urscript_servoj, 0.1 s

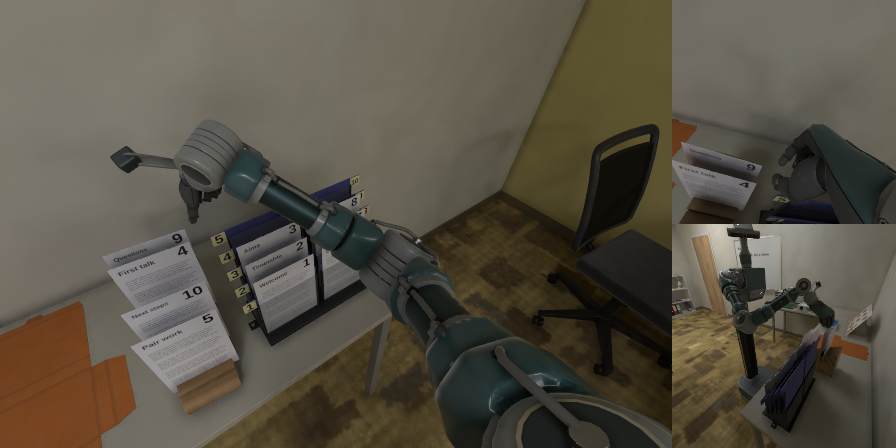R joints 57 23 -41 94 32 -86 56, 664 -44 367, 10 27 -96, 98 -17 6, 4, tips 15 33 124, 16 61 125, 6 44 74, -10 40 66, -22 39 59. Torso joints 824. Base. Camera 126 -46 770, 62 -38 -69, -52 -86 0
servoj([1.0021, 0.4016, -0.7188, 1.6359, 0.5554, -1.4961, 0.9848])
rq_move(244)
set_thumb([0.015, 0.033, 0.124])
set_index([0.016, 0.061, 0.125])
set_middle([0.006, 0.044, 0.074])
set_ring([-0.010, 0.040, 0.066])
set_little([-0.022, 0.039, 0.059])
set_torso([0.824])
set_base([0.000, 0.000, 0.0000])

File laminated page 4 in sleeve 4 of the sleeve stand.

servoj([1.0291, 0.2862, -0.7635, 1.6055, 0.4902, -1.5313, 1.0501])
set_thumb([0.015, 0.033, 0.125])
set_index([0.015, 0.061, 0.125])
set_middle([0.006, 0.044, 0.075])
set_ring([-0.010, 0.040, 0.065])
set_little([-0.021, 0.039, 0.059])
set_base([0.000, 0.000, -0.0001])
